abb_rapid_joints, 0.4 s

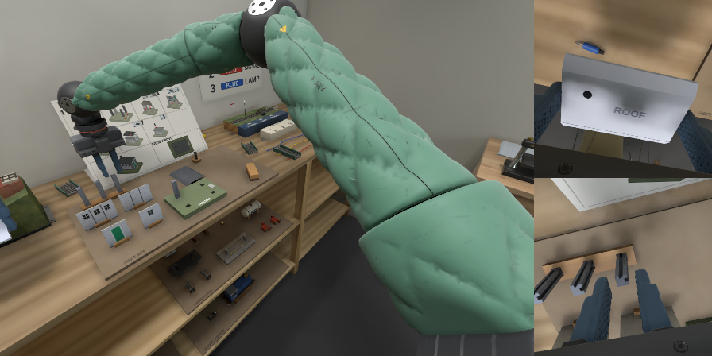R joints 114 10 -123 76 -59 71 37, 886 70 97, 0 -1 -100, 31 -95 1, 25. L joints 100 60 -88 119 -71 99 -101, 628 274 160, -16 -5 -99, 31 -95 0, 105. Torso joints 503. Camera 140 -39 481, 72 -41 -56, -49 -87 1
T_ROB_R: MoveAbsJ [114.5,9.6,-122.7,76.3,-58.7,70.8,36.5], vmax, fine, tool0;
T_ROB_R: g_MoveTo 24.6;
T_ROB_L: MoveAbsJ [99.7,59.7,-87.6,118.9,-71.3,98.9,-101.0], vmax, fine, tool0;
T_ROB_L: g_MoveTo 105.2;
Set_torso [503.5];

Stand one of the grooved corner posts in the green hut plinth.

T_ROB_R: MoveAbsJ [113.5,9.7,-123.1,76.9,-59.5,69.3,37.5], vmax, fine, tool0;
T_ROB_L: g_MoveTo 95.3;
